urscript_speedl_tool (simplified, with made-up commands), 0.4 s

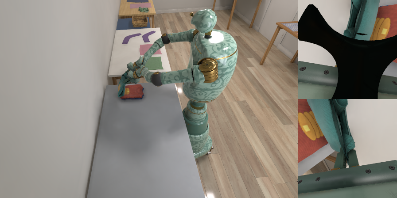R -248 949 1299, -78 62 -6, -62 -79 -3, 7. L -236 940 1169, -78 62 9, 62 78 2, 7. Base. Camera 1135, -2 70 71, 100 4 0

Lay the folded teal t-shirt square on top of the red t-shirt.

right: speedl(in_tool([-0.002, -0.073, -0.040, -0.07, 0.00, 0.00]), a=5)
right: rq_move(241)
left: speedl(in_tool([0.007, 0.082, -0.043, 0.08, 0.00, 0.01]), a=5)
left: rq_move(240)
set_base([0.000, 0.000, 0.000])
